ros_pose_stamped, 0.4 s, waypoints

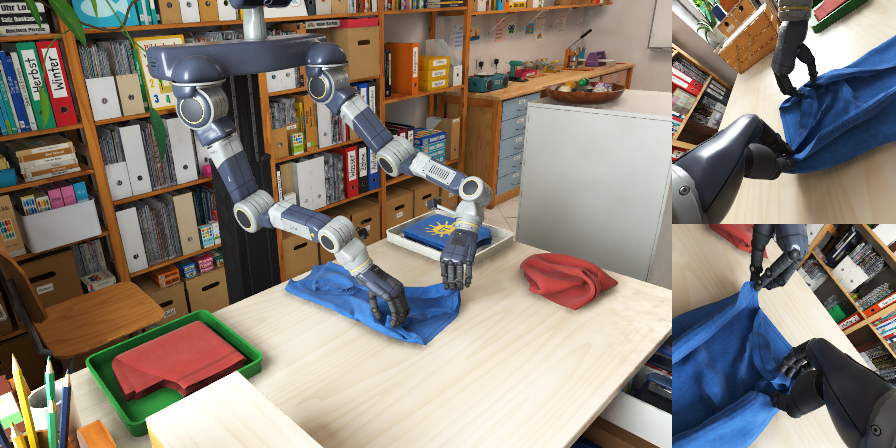R 583 -57 38, 0 0 -100, 90 44 0, 30, tips 15 25 124, 21 69 125, 4 69 125, -13 70 121, -28 72 109. L 637 115 75, -1 0 -100, -28 96 0, 0, tips 15 -39 125, 22 -52 126, 3 -50 125, -13 -47 121, -28 -49 109. Base. Camera 1299 -831 717, -70 61 -38, 67 74 -5
right_pose: {position: {x: 0.5833, y: -0.0570, z: 0.0381}, orientation: {x: 0.529, y: 0.848, z: -0.001, w: 0.001}}
right_gripper: {position: 0.0297}
right_thumb: {thumb_x: 0.0151, thumb_y: 0.0245, thumb_z: 0.1240}
right_index: {index_x: 0.0209, index_y: 0.0692, index_z: 0.1253}
right_middle: {middle_x: 0.0043, middle_y: 0.0692, middle_z: 0.1251}
right_ring: {ring_x: -0.0125, ring_y: 0.0702, ring_z: 0.1212}
right_little: {little_x: -0.0280, little_y: 0.0718, little_z: 0.1092}
left_pose: {position: {x: 0.6367, y: 0.1154, z: 0.0750}, orientation: {x: 0.142, y: -0.990, z: 0.000, w: 0.007}}
left_gripper: {position: 0.0000}
left_thumb: {thumb_x: 0.0146, thumb_y: -0.0393, thumb_z: 0.1253}
left_index: {index_x: 0.0218, index_y: -0.0521, index_z: 0.1262}
left_middle: {middle_x: 0.0028, middle_y: -0.0500, middle_z: 0.1254}
left_ring: {ring_x: -0.0125, ring_y: -0.0471, ring_z: 0.1214}
left_little: {little_x: -0.0275, little_y: -0.0489, little_z: 0.1091}
base: {forward: 0.0000, left: 0.0000, turn_left: 0.000}

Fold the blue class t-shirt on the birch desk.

right_pose: {position: {x: 0.5827, y: -0.0576, z: 0.0288}, orientation: {x: 0.530, y: 0.848, z: -0.001, w: 0.002}}
right_thumb: {thumb_x: 0.0151, thumb_y: 0.0251, thumb_z: 0.1241}
right_index: {index_x: 0.0209, index_y: 0.0685, index_z: 0.1253}
right_ring: {ring_x: -0.0125, ring_y: 0.0702, ring_z: 0.1213}
right_little: {little_x: -0.0279, little_y: 0.0717, little_z: 0.1091}
left_pose: {position: {x: 0.6369, y: 0.1156, z: 0.0752}, orientation: {x: 0.138, y: -0.990, z: -0.002, w: 0.004}}
left_gripper: {position: 0.0001}
left_thumb: {thumb_x: 0.0197, thumb_y: -0.0756, thumb_z: 0.1067}
left_index: {index_x: 0.0187, index_y: -0.0300, index_z: 0.1161}
left_middle: {middle_x: 0.0045, middle_y: -0.0410, middle_z: 0.1204}
left_ring: {ring_x: -0.0125, ring_y: -0.0472, ring_z: 0.1211}
left_little: {little_x: -0.0277, little_y: -0.0491, little_z: 0.1091}
base: {forward: -0.0002, left: -0.0001, turn_left: 0.000}
